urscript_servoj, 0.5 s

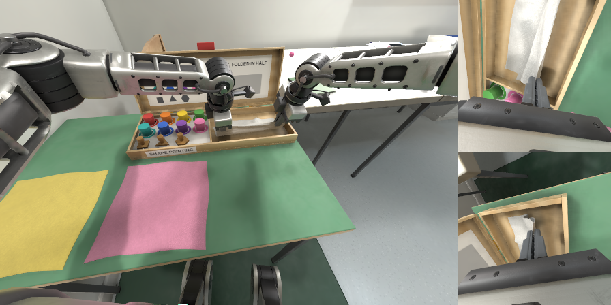R joints 106 29 -118 80 -83 55 -52, 589 -139 58, 33 13 -93, -91 -20 -35, 2. L joints 97 20 -102 86 -103 74 -8, 545 58 57, 35 2 -93, -91 -20 -35, 2. Torso joints 233. Base. Head 4 47. Camera 120 6 386, 68 5 -73, 7 -100 0
servoj([1.8456, 0.5015, -2.0567, 1.4033, -1.4494, 0.9523, -0.9131]) # right
rq_move(249) # right
servoj([1.6887, 0.3435, -1.7809, 1.5067, -1.7988, 1.2899, -0.1467]) # left
rq_move(249) # left
set_torso([0.233])
set_base([0.000, 0.000, 0.0000])
set_head([0.0700, 0.8193])

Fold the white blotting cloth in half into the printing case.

servoj([1.8854, 0.4726, -2.0054, 1.3196, -1.4062, 1.0145, -0.9762]) # right
rq_move(248) # right
servoj([1.7491, 0.3322, -1.7437, 1.4422, -1.7629, 1.3348, -0.2181]) # left
rq_move(255) # left
set_base([0.000, 0.000, -0.0002])
